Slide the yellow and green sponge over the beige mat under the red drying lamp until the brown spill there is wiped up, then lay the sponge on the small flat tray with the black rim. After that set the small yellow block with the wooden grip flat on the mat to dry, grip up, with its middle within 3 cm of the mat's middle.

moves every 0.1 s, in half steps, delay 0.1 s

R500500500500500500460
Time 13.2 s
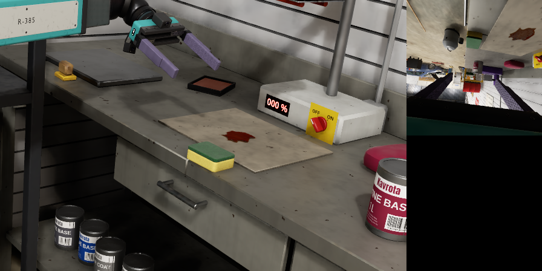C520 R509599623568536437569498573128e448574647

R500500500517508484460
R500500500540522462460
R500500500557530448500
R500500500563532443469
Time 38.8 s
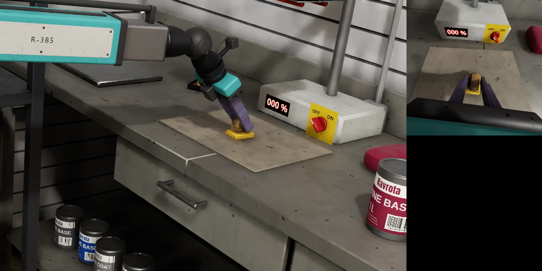C520 R543639652552578535556500417048e486583614

hold
hold
hold
R498492498
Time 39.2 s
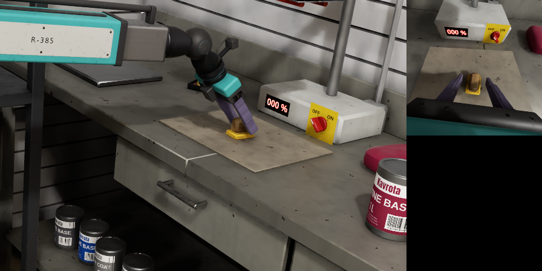C520 R543639652552578535555500417070e486583614

R493474495
R487458491
R481444488
R476436482
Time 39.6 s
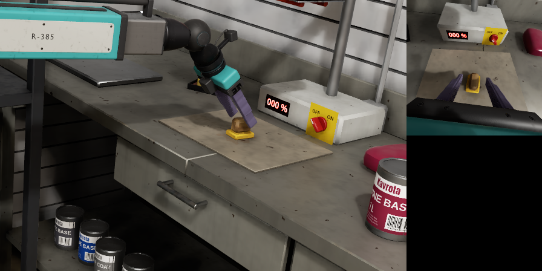C520 R542633651552578535556500417070e485579613

R469430473
R464432465500502502500
R464436465
R469448471500502500500
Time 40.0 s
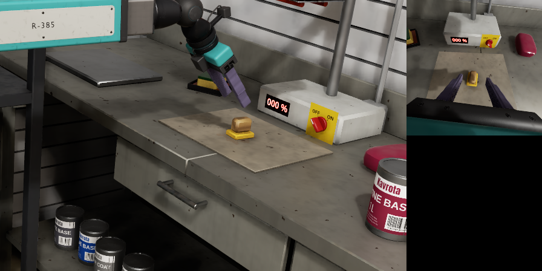C520 R535618645552578535555501416070e478567608

R477464476
R486480485
R495490494
hold
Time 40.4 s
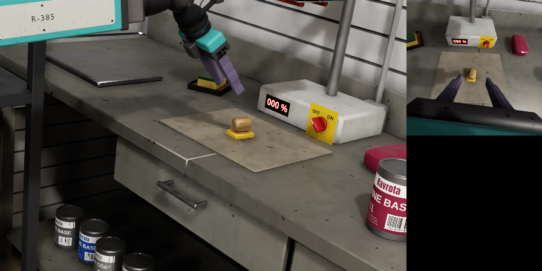C520 R530611641552578534554500416070e473560603

hold
hold
hold
hold
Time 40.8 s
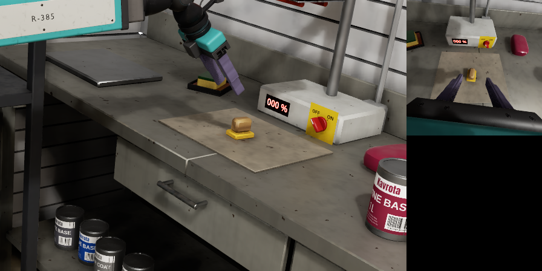C520 R530611641552578534554500416070e473560603

hold
hold
hold
hold
